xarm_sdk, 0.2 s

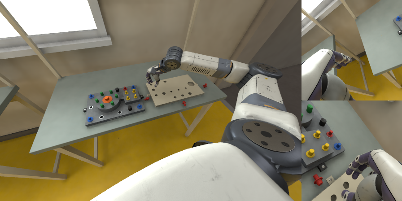R 536 -277 127, 0 0 -100, 97 26 0, 30, tips 15 24 124, 24 69 125, 6 69 125, -10 40 66, -22 39 59. L 373 399 325, 0 0 -100, -100 0 0, 96, tips 15 12 123, 21 -106 124, 4 -106 125, -13 -107 122, -28 -104 102. Base. Head -28 50. Camera 118 -36 541, 56 -30 -77, -47 -88 0
right.set_servo_cartesian([535.5, -276.7, 126.8, 179.8, 0.0, 104.8])
right.set_gripper_position(264)
right.move_thumb(14.5, 24.2, 124.1)
right.move_index(24.2, 69.3, 124.8)
right.move_middle(6.3, 68.7, 124.8)
right.move_ring(-10.0, 40.0, 65.9)
right.move_little(-21.6, 38.8, 59.3)
left.set_servo_cartesian([372.9, 399.1, 324.8, -180.0, -0.1, -90.1])
left.set_gripper_position(850)
left.move_thumb(15.0, 12.0, 123.1)
left.move_index(21.1, -105.6, 124.2)
left.move_middle(4.0, -106.2, 125.3)
left.move_ring(-12.6, -106.9, 121.5)
left.move_little(-28.2, -104.4, 102.2)
base.move(0.0, 0.0, 0.0)
head.move(-28.2, 50.2)

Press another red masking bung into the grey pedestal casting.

right.set_servo_cartesian([522.2, -333.2, 124.8, 179.9, 0.1, 104.8])
right.move_thumb(14.6, 23.8, 124.2)
right.move_index(24.2, 70.2, 124.7)
right.move_middle(6.1, 68.9, 124.3)
right.move_ring(-10.0, 40.1, 66.0)
right.move_little(-21.3, 38.8, 59.3)
left.set_servo_cartesian([372.8, 399.0, 324.6, -180.0, 0.0, -90.1])
base.move(0.1, 0.2, 0.0)
head.move(-28.2, 50.1)
